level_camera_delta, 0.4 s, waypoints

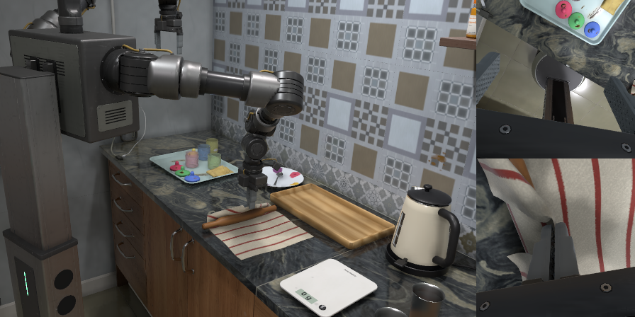R 67 650 1345, 0 100 0, 53 0 -85, 2. L -276 204 1838, 0 100 0, 80 0 -60, 110. Camera 724, 1 34 94, 100 -4 0

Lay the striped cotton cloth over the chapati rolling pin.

R516541475500500500498 L500500500500500500500
